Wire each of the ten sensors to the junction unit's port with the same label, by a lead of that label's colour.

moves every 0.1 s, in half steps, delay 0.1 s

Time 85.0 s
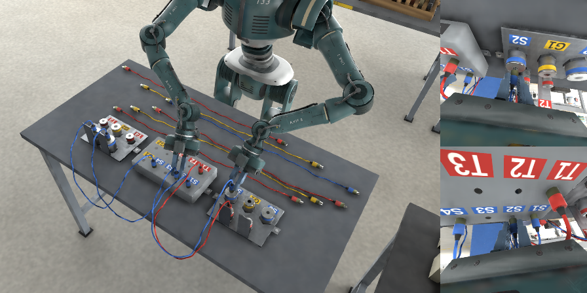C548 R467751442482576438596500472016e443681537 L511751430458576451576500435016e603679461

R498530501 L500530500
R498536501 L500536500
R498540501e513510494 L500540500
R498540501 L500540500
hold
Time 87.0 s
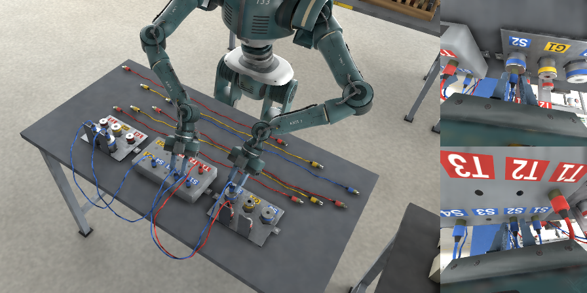C548 R467752442482577439596501473026e443680536 L511751430458577452576501435026e603679461

R511450545512490497500 L535452533509514489500
R507442546516486497500e460448518 L541448534513520481500
R501448539520484498500e469446514 L543458527515526475500
R496456530522482498500e476452511 L542470517518530470500
R493462525522482498500 L541480511519532467500
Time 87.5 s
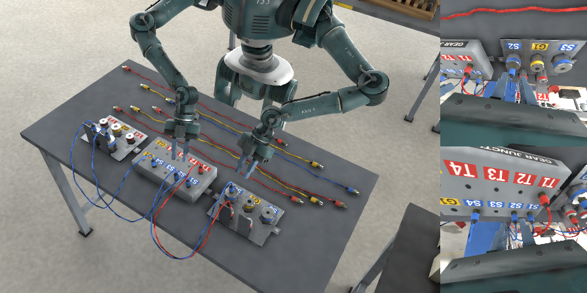C548 R468740452489584447598502482026e434670540 L520740437462586464565497424026e611669462

R490462522522482498500 L542480506519534467500
R490464524524482497500 L542480508519534465500
R490466524525482499500 L542480508519534465500
R490466524523482499500 L542478508519534465500e483474491
R483472532525480501500 L542482506517534466500
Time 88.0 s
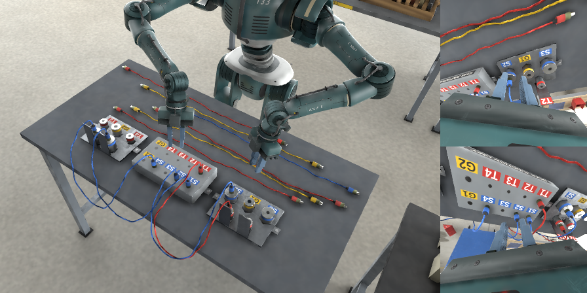C548 R466730458498593464600502499026e431662542 L531735440483598488539496408026e611662461

R471484548528478504500 L539492505511532467500
R454504570532476509500 L536504502507528467500
R441520589535474513500e474486526 L533512499501526468500
R432530600536472516500 L530518497499526469500
R429530605539470518500 L530522495497526470500
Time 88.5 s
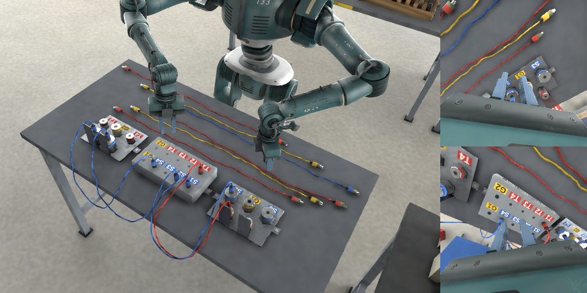C548 R457728473497599489598505520026e427658546 L540733441511599498511497401026e605658459

R427530605539470518500 L528522496498526471500
R425530604539470518500e478498530 L528520496498526471500
R425530604539468520500e481496527 L528520496497526470500
R426528603539468520500e483498526 L527520494495526470500
R426528603539470518500e483502526 L527520494495526470500
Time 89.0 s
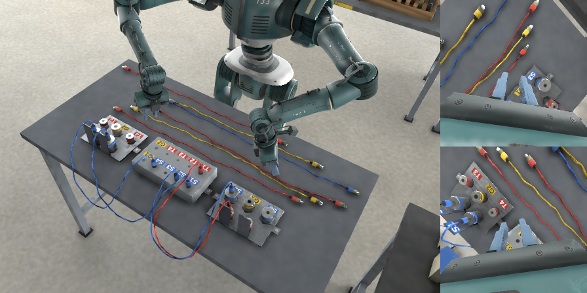C548 R437736500480596520587508549026e421657554 L548738440536593491487495401026e597659457

R426528601539470518500e486502523 L527518494497526470500
R426532595537470520500e491506519 L527524494497528470500
R425540585533470521500e495512510 L527534492493528471500
R429548571530472522500e497532509 L526544488489528470500
R434554557524474526500e498552509 L523554487487530470500
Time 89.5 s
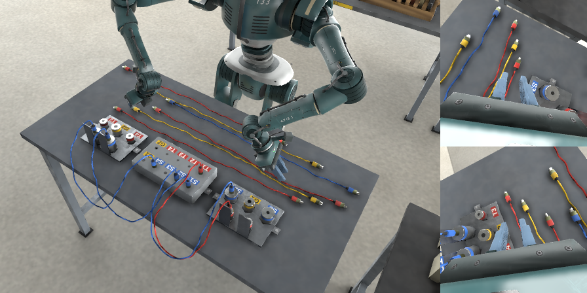C548 R418745525456580540569502572026e417658560 L555745438555580476462498407026e589663455

R446552541519478523500e500560513 L519550488488526474500
R462538526513484517500e501546510 L514538492490520482500
R477520513507490510500 L507520494493512492500
R490508507 L504510499
L502504499499500498500
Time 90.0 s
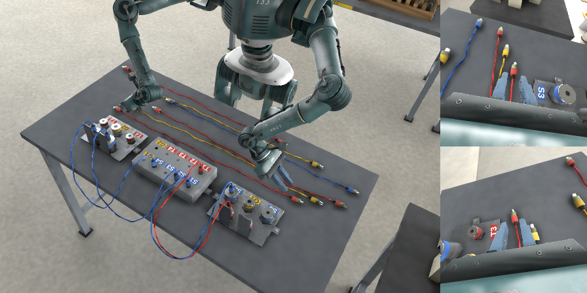C548 R405755535436564542555500583026e417669562 L560755435563565457444499417026e580670456

R500500500
hold
hold
hold
R488510508 L512508490
R476520518e492516523 L521516481501498502500
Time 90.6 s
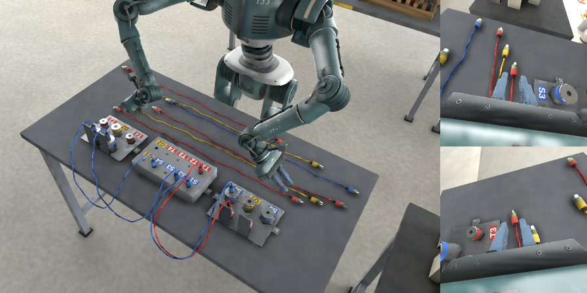C548 R405756535436564542555501583026e417669562 L560756435564564457444500417026e580670456

R466528525e491526532 L532524474500496500500e528522504
R464532525e492524529 L533526471
R472532519 L526532482500498500500
R486532510e503524510 L512532490
R495528504e506526505 L503528497
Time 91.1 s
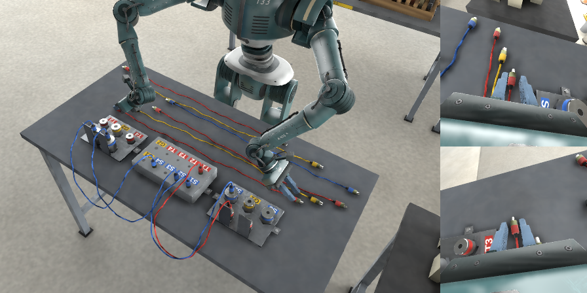C548 R397762540436564542555501583026e415674568 L567762429564564458446499416026e584674457

R498522501e506524505 L502522499e502520506
R500512500500500500500e503514503 L502512499
R501504502
hold
R500502500500500500474 L502506499502500499475
